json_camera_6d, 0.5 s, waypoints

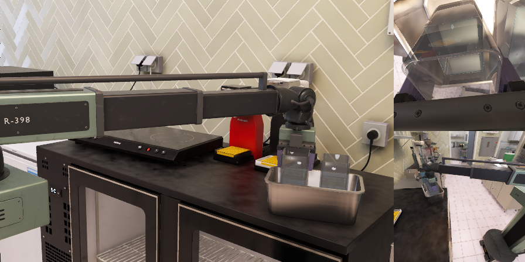R 278 91 1245, -2 98 21, 95 8 -29, 74. Base. Camera 478, 2 -98 -21
{"arm": {"position": [0.278, 0.091, 1.245], "rotation": [0.299, -0.193, 0.935, 0.954, 0.084, -0.288], "gripper": 0.074}, "base": [0.000, 0.000, 0.000]}

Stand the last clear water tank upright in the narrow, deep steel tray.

{"arm": {"position": [0.277, 0.097, 1.245], "rotation": [0.299, -0.193, 0.935, 0.954, 0.084, -0.288], "gripper": 0.071}, "base": [0.000, 0.000, 0.000]}
